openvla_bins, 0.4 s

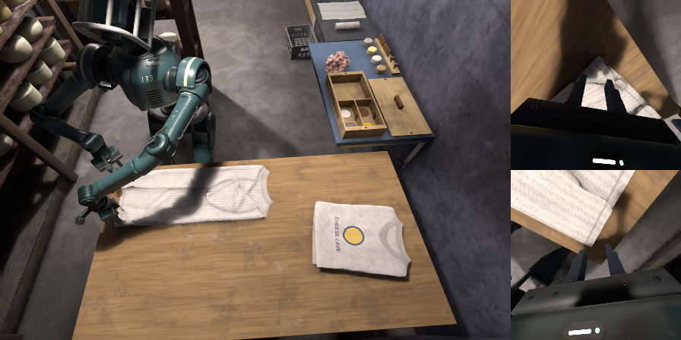R -634 2 1195, 3 53 85, -66 65 -37, 34. L -572 196 1075, 2 52 85, -59 -69 43, 34. Base. Camera 1060, -3 -52 -85

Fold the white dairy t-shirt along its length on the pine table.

140 129 132 128 129 130 79 118 130 133 128 114 104 79 128 128 128
